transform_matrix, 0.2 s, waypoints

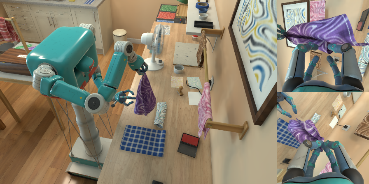R 497 -45 1342, 37 39 -85, 92 -2 39, 3, tips 0 -8 121, 2 0 118, 0 9 121, -10 0 122. L 424 -29 1095, 92 -21 34, 8 -74 -67, 36, tips 0 26 122, 24 0 122, 0 -24 122, -24 0 122. Base. Camera 669 -909 2011, -16 71 -69, 98 22 -1
right matrix: -0.131 0.920 0.369 0.497 0.922 -0.023 0.386 -0.045 0.363 0.391 -0.846 1.342; gripper: 0.003; thumb: 0.000 -0.008 0.121; index: 0.002 0.000 0.118; middle: 0.000 0.009 0.121; ring: -0.010 0.000 0.122
left matrix: -0.395 0.079 0.915 0.424 -0.638 -0.740 -0.212 -0.029 0.661 -0.668 0.342 1.095; gripper: 0.036; thumb: 0.000 0.026 0.122; index: 0.024 0.000 0.122; middle: 0.000 -0.024 0.122; ring: -0.024 0.000 0.122
base: 0.000 0.000 0.000

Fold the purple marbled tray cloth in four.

right matrix: -0.131 0.920 0.369 0.497 0.922 -0.023 0.386 -0.046 0.363 0.391 -0.846 1.342; gripper: 0.000; thumb: 0.000 0.001 0.116; index: -0.007 0.000 0.112; middle: 0.000 -0.007 0.112; ring: 0.007 0.000 0.112
left matrix: -0.380 0.094 0.920 0.428 -0.647 -0.738 -0.192 -0.038 0.661 -0.669 0.341 1.097; gripper: 0.042; thumb: 0.000 0.027 0.123; index: 0.027 0.000 0.123; middle: 0.000 -0.028 0.123; ring: -0.028 0.000 0.123
